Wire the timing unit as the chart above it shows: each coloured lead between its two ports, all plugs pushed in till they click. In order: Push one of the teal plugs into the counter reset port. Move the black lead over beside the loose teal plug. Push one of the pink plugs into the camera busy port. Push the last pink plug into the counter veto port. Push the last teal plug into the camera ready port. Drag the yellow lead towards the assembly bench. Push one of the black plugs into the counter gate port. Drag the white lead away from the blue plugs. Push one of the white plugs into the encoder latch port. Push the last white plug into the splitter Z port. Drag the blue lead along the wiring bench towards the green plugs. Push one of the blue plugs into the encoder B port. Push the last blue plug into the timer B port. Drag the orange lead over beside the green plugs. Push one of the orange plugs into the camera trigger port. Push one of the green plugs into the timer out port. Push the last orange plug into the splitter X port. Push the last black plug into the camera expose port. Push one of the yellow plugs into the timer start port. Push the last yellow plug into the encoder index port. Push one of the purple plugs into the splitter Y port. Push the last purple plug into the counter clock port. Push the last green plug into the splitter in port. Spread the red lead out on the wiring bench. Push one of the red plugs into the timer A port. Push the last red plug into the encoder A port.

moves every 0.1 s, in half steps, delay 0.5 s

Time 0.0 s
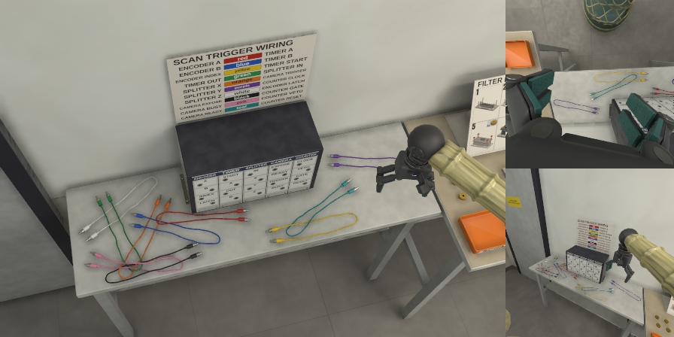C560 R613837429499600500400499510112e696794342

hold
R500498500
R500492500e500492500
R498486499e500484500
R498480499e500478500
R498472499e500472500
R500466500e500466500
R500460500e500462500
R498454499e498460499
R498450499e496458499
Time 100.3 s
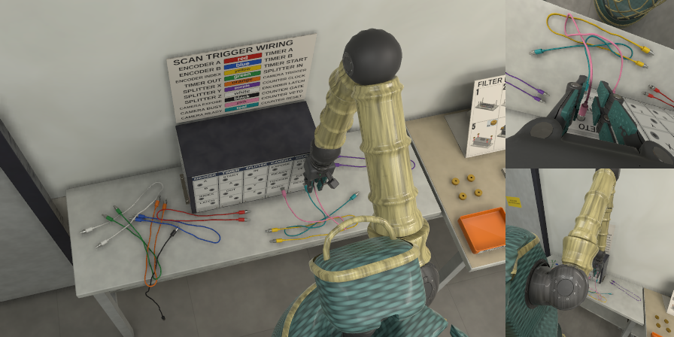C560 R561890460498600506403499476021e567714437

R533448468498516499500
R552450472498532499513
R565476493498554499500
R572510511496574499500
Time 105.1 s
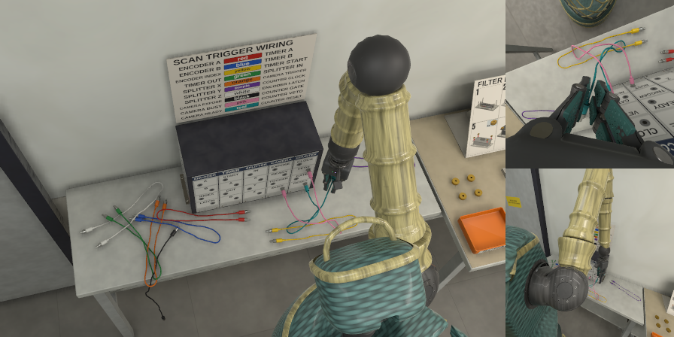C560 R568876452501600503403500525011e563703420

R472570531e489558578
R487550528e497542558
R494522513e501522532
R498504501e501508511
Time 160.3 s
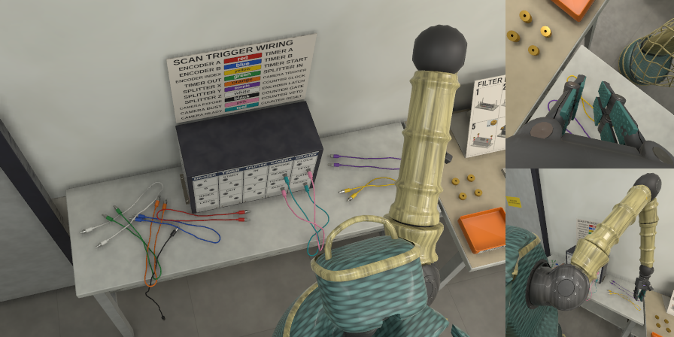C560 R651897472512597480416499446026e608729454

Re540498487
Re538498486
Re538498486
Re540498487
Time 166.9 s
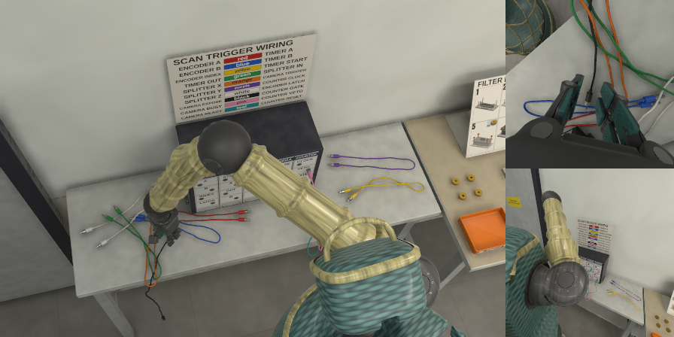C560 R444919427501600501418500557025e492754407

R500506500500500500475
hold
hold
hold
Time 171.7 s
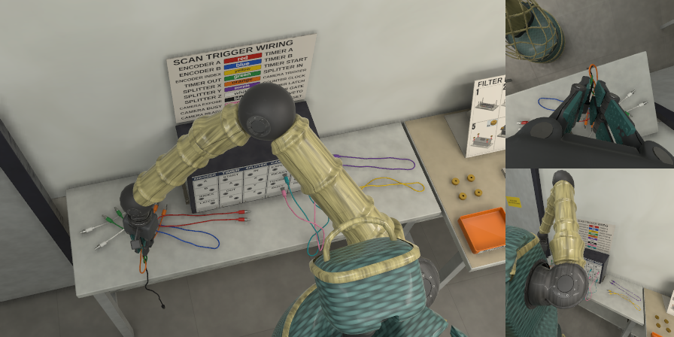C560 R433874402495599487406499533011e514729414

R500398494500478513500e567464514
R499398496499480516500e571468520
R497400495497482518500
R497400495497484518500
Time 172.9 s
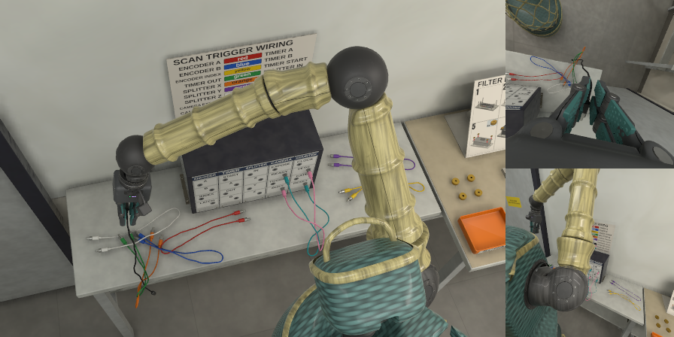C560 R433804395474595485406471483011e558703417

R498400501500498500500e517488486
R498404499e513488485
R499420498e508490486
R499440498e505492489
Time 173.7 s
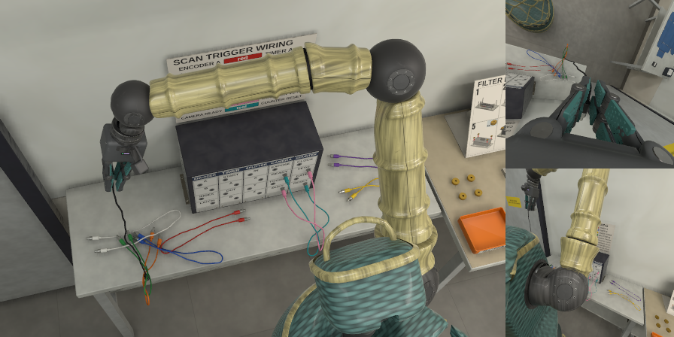C560 R433762395467593482409464478011e571698415

hold
hold
hold
R499500498
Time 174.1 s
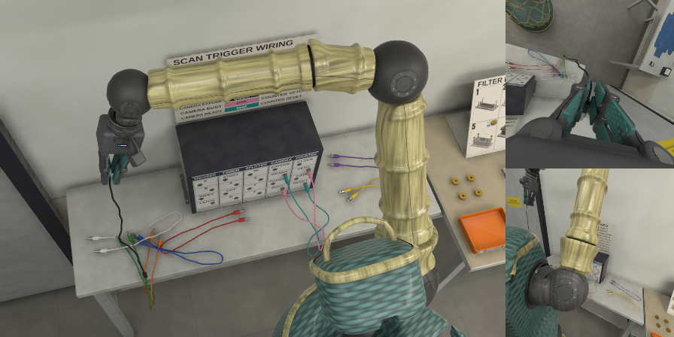C560 R433756395467593482409464478011e571698414

hold
hold
hold
hold
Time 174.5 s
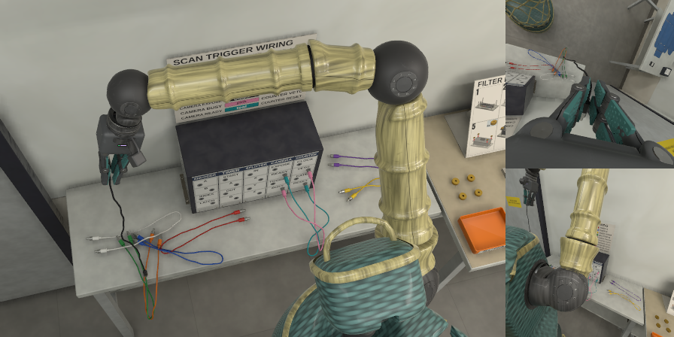C560 R433756395467593482409464478011e571697414

hold
R500500500
hold
hold
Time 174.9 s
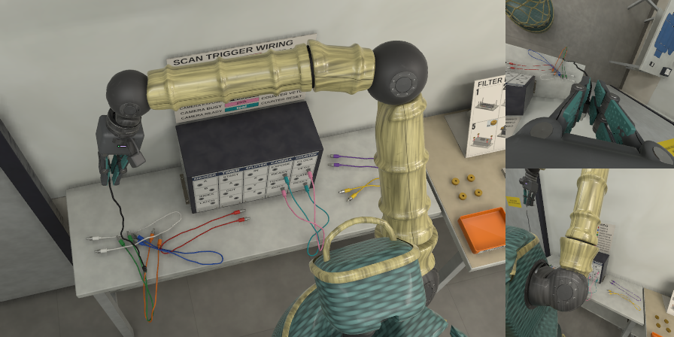C560 R433756395467593483409464478011e571697414

hold
hold
hold
hold
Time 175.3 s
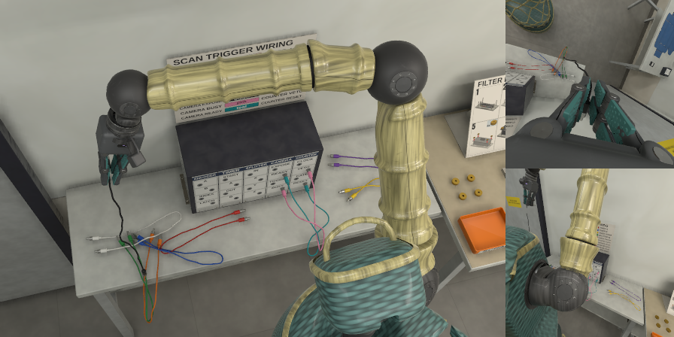C560 R433756395467593482409464478011e571697414

hold
hold
hold
hold
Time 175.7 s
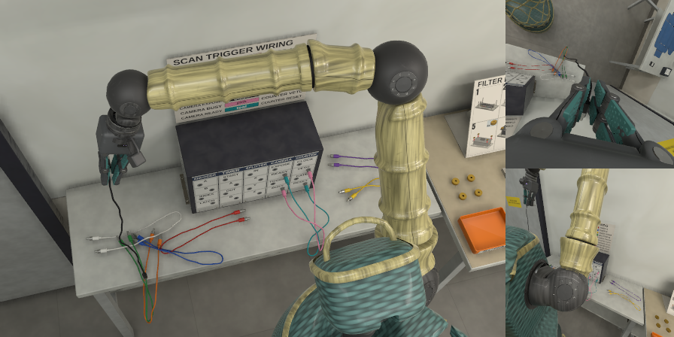C560 R433756395467593482409464478011e571697414

hold
hold
hold
R504500499502500501500
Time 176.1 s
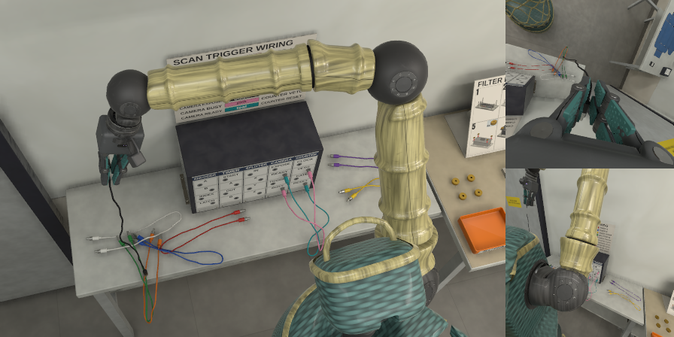C560 R433756395467593482409464478011e571697414

R510502501
R518504503503502503500
R523504507505502504500
R535506509505502504500
R543506511507504504500
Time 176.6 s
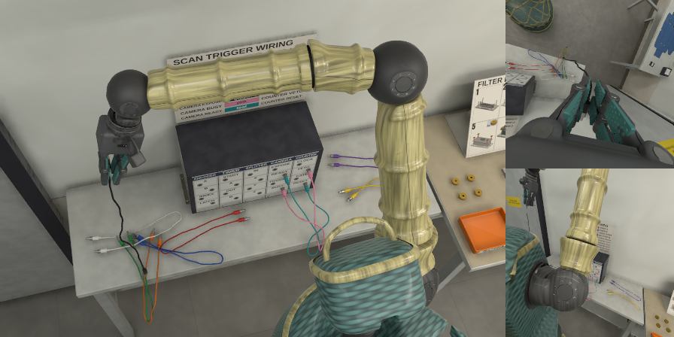C560 R433757395467593483409464478011e571697413

R552508516507504504500e557492499
R557506518509504505500e565494501
R567508520509504505500e574498506
R575508523509504505500e582512527
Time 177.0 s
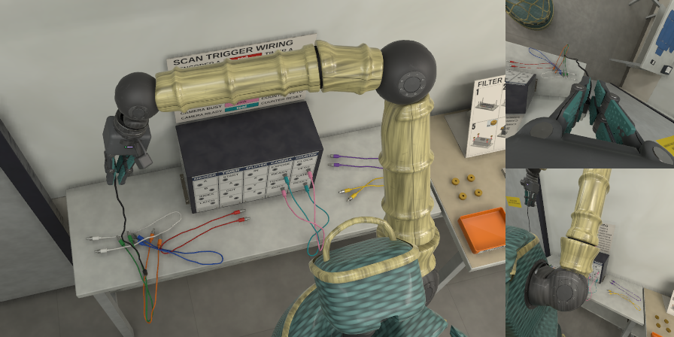C560 R436758396465593485410463478011e575696413

R585506524509504505500e590532555
R594506529511504505500e597550572
R601504533511506505500e602570585
R607502533509506505500e601588594
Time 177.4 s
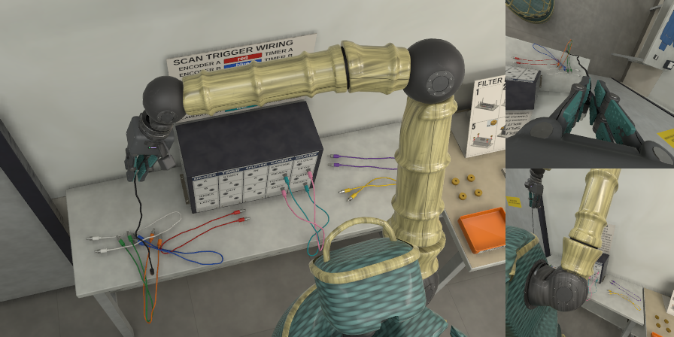C560 R449760400461592493411460479011e593694413

R613500533510506503500e606586570
R615498533510506503500e615568533
R620498532510504503500e622562510
R622496531508504502500e625568502
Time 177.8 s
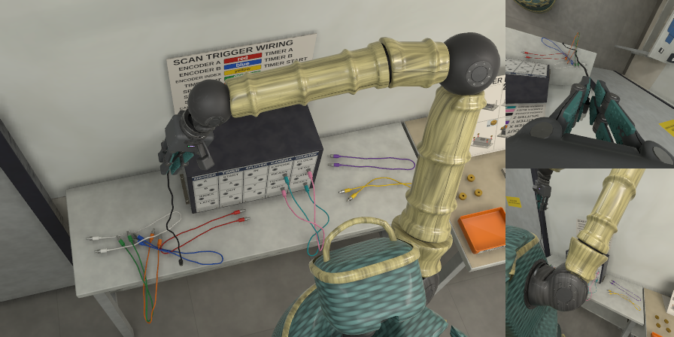C560 R466761405457590500412458478011e609701423

R624498533508504502500e621578501
R625500536506504502500e616590502
R626500534506504500500e608600502
R624498532504504499500e596610502
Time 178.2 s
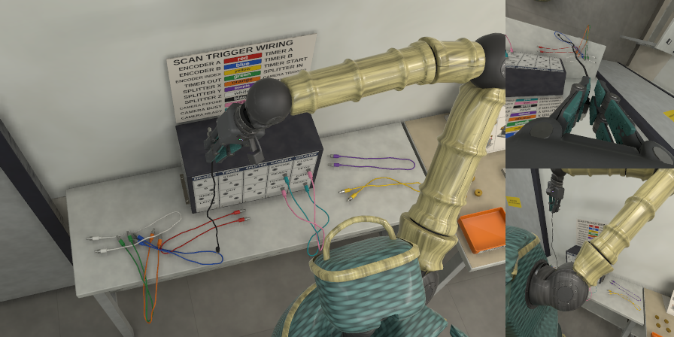C560 R494761413452587509413455479011e641722438

R621498529502504499500e581622510
R617500527e560632523
R618500532e544640528
R621500535e541636517
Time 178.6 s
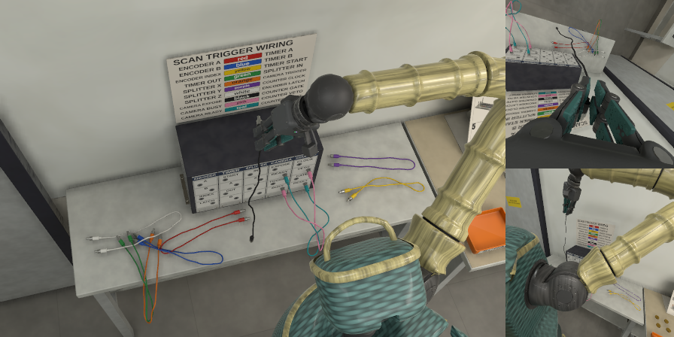C560 R518761420449585514415453479011e662737438

R623498535e540620500
R625496536e540606485
R622498539
R620498545
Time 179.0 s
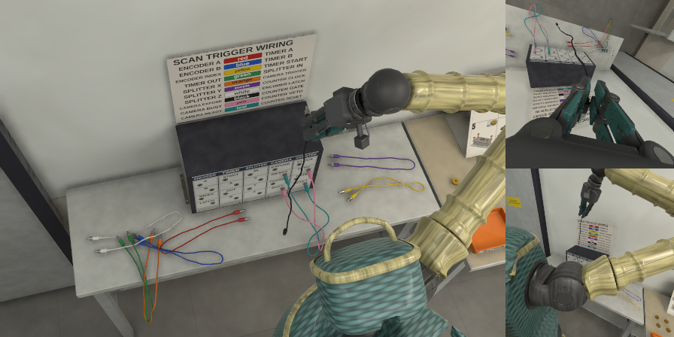C560 R545761426448584518415452479011e680765441

R617498548
R611498548
R583498538
R547498523
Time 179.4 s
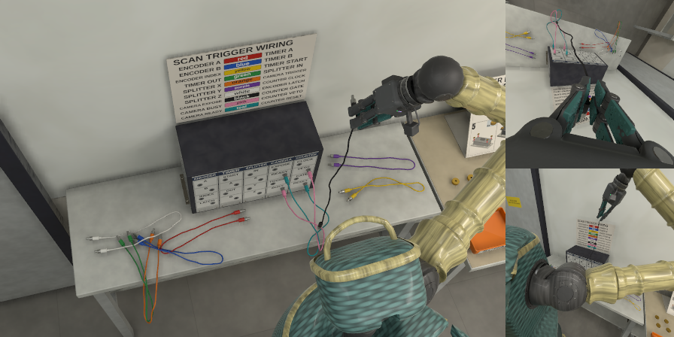C560 R576762436448584518415452479011e692800439

R528498513e510510488
R522496509e513504483
R522496509e514504481
R522496509e517508478
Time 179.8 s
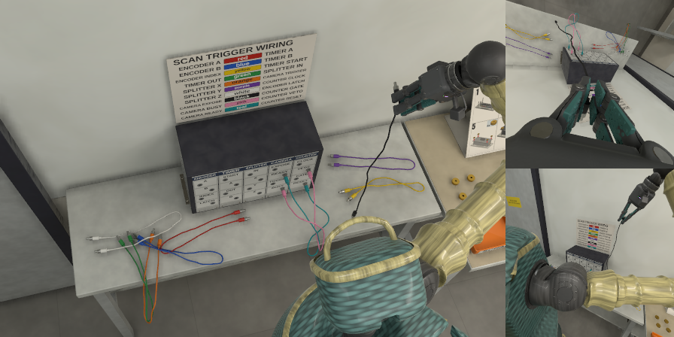C560 R602762446448584518415452479011e697815435

R526498512e521506471
R531500516e522508469
R536500519e525512466
R540500520e523506465
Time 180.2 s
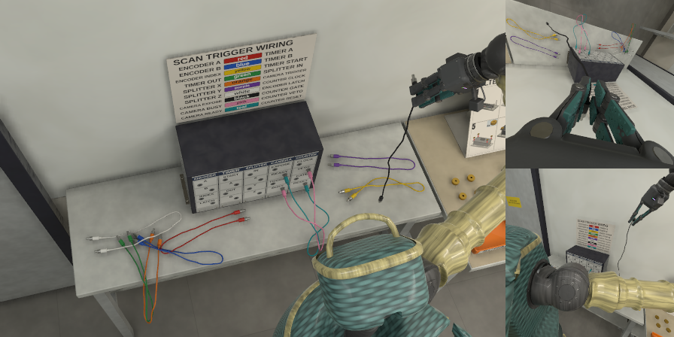C560 R609762450449584518414453479011e698816433

R544506526e524508463
R553514533e525514460
R555524538e522520461
R548532535e520524462
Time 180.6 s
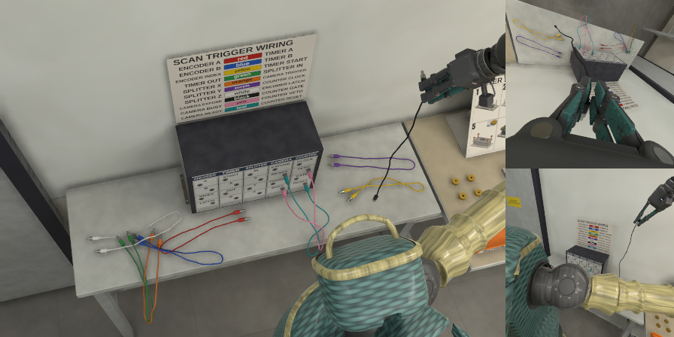C560 R615762453449584517414453479011e702816428

R537538528
R527540521
R516540515e523514453
R508540509e529504440
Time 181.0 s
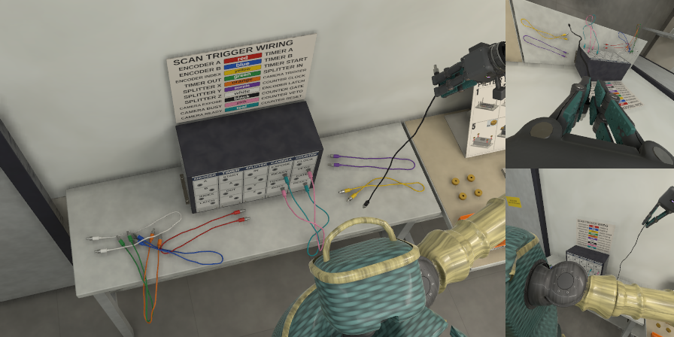C560 R625763459449584517414453479011e707818420

R502536501e526500441
R495530494e523504446
R490524493e514506462
R490516493
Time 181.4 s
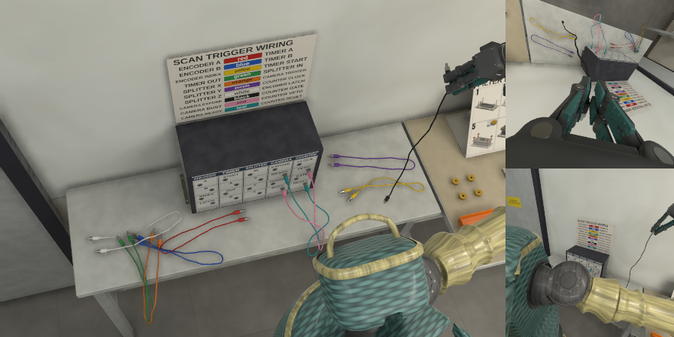C560 R635772467449584518415452479011e711824412

R484514491
R470524489
R450544485
R430566483
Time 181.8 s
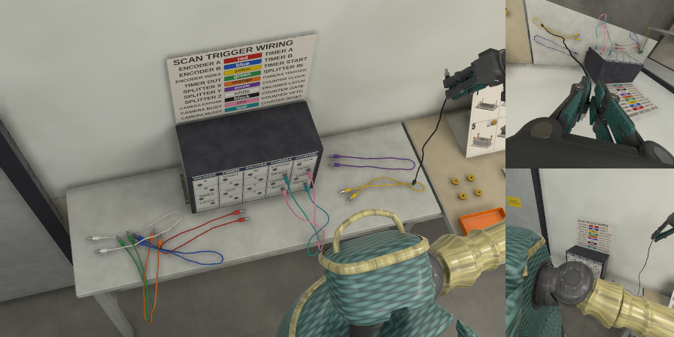C560 R638782470449584518414453479011e716823400

R415580483501500498500
R411586483499498496500
R410590485497498491500
R412592488496498486500
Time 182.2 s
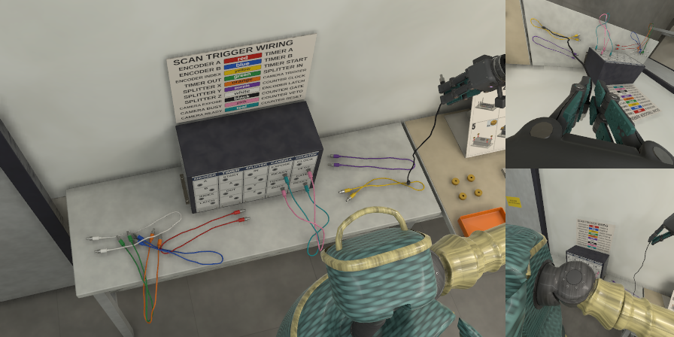C560 R633787468449584518414453479011e717825397

R416592489496496484500
R417594489495496482500
R419594490495496482500e476480558
R423596493495498482500
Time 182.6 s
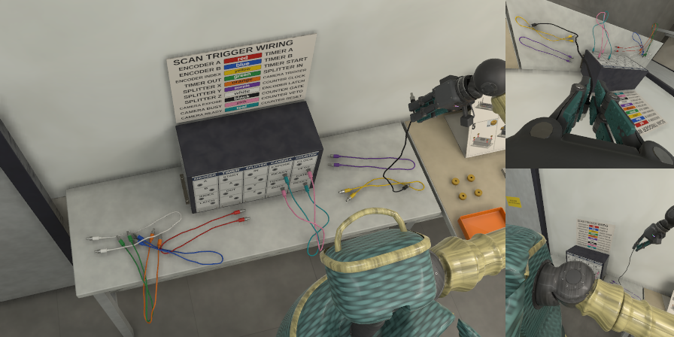C560 R617802465451586518413455479011e718825396

R425596494495498482500
R426596490493498481500
R422596480494498479500
R421596472496498480500
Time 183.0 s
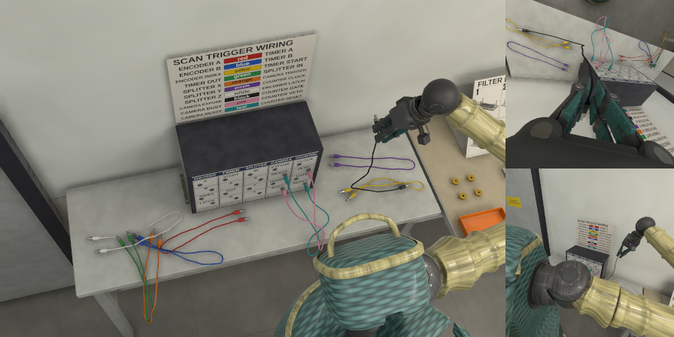C560 R594825461464592513408468478011e713819407

R424598467496500480500
R433604465496500480500
R442610470497498482500
R455614478498500487500
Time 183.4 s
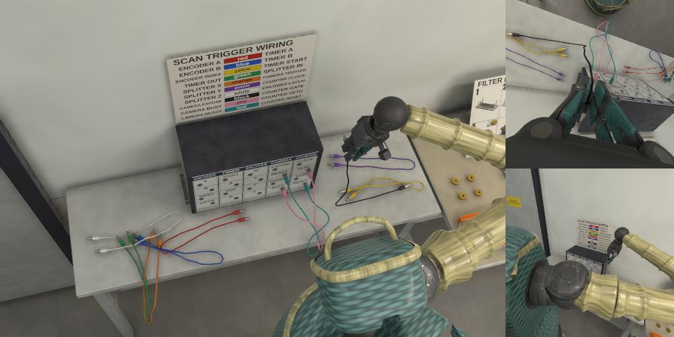C560 R580844459476597509405479477011e706814422

R469616493498500493500
R477616514499500498500e454526534
R480600523
R485572523
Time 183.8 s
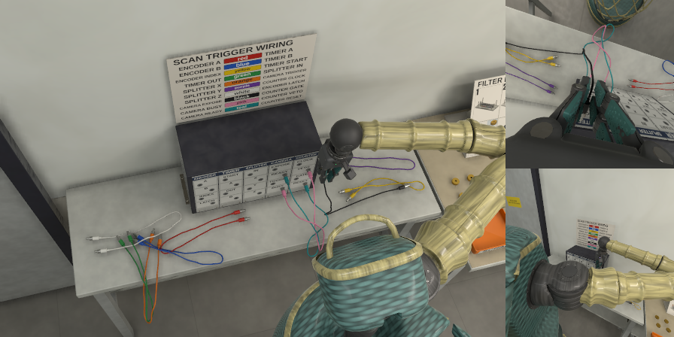C560 R562869451494600505403495477011e683809449

R492540520
R498516512
R500502506
hold
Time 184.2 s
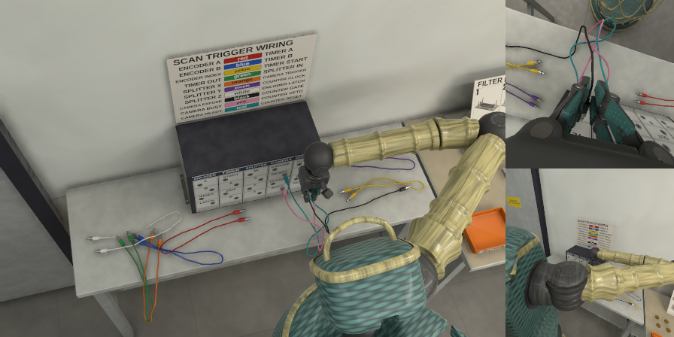C560 R556892451500600503403500477011e674812457

hold
hold
hold
R500500500
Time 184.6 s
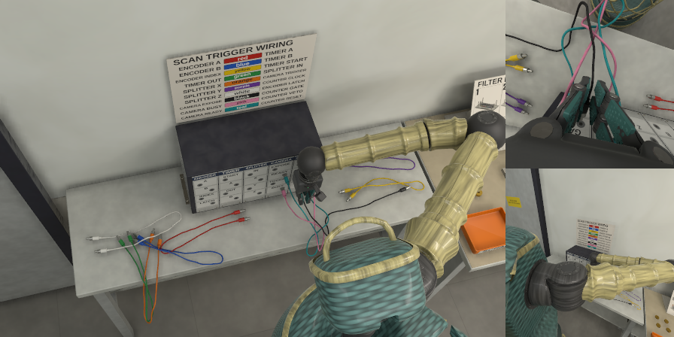C560 R554903455499600503403500477011e670815459

hold
R495498503498498501500
R493498504
R494498505
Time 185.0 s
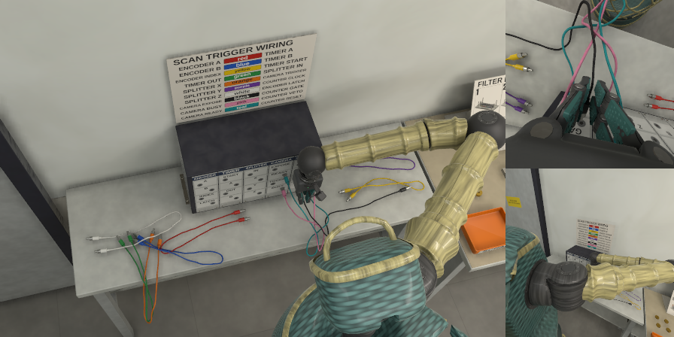C560 R553903455499600503403500477011e670815459

R496498505
R498498508
R497500510
R496500513
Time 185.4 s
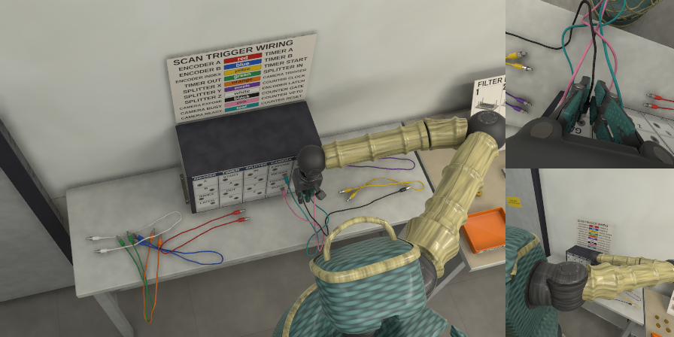C560 R553902456499600502403499476011e670815459

R495500517
R494500519
R494500519
R495502517504500501500
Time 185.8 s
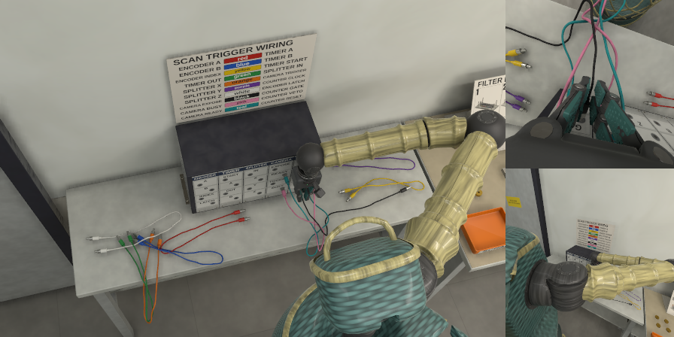C560 R552902457499600502403499476011e669815460

R497502511504500501500
hold
R497502511504500501500
hold
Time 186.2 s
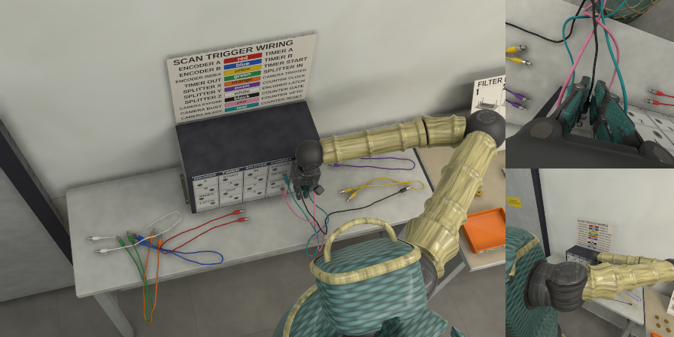C560 R552902460499600501403499476011e669814460

hold
hold
hold
hold
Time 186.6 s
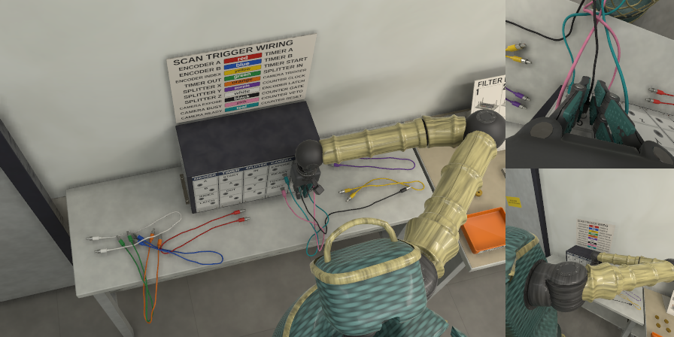C560 R552902460498600502403499476011e669814460

hold
hold
hold
R498502508
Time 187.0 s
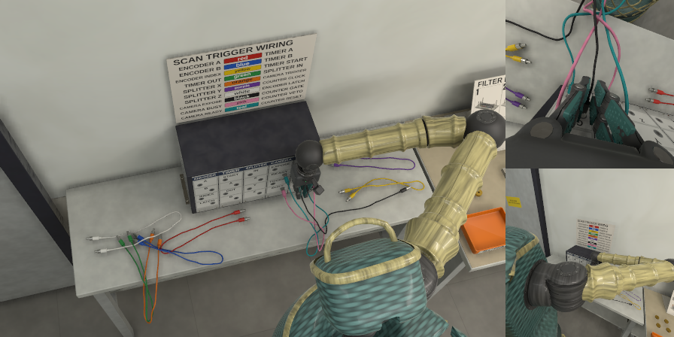C560 R552902460498600502403499476011e669814460

R498502506504500501510
R499500504
hold
hold
hold
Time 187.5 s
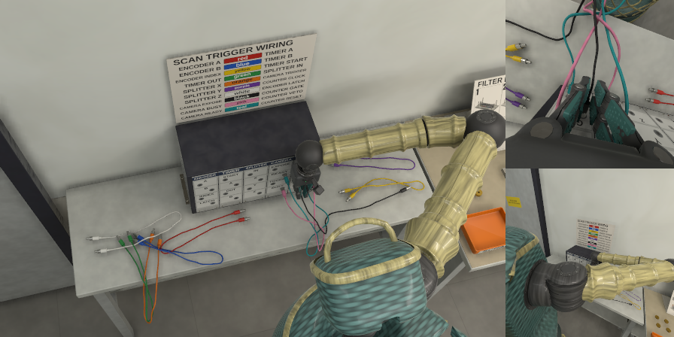C560 R552902460498600503403499476011e669814460

R500492494
R502482488
R504468480
R501454471
